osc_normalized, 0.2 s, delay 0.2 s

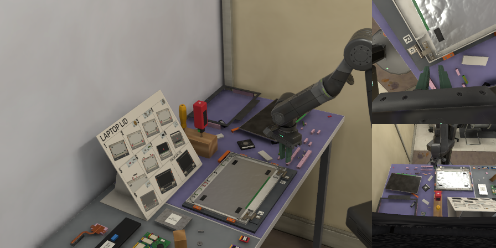R 414 234 60, 0 0 -100, 96 27 0, 19. Base. Camera -906 1013 1142, 82 -25 -52, -33 -94 -7

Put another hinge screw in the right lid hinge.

[0.058, -0.097, -0.003, 0.002, 0.001, -0.359, 0.66, 0.000, 0.000, 0.000]
